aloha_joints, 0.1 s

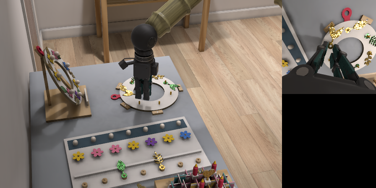R joints 133 44 36 107 115 64 50, 722 -300 64, 0 -1 -100, -14 -99 1, 17. Torso joints 499. Camera 617 842 961, 8 -78 -62, -99 -11 1
[2.324, 0.768, 0.630, 1.859, 2.005, 1.123, 0.877, 0.15, 0.499]

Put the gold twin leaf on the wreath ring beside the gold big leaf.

[2.306, 0.766, 0.622, 1.864, 1.985, 1.099, 0.885, 0.12, 0.499]
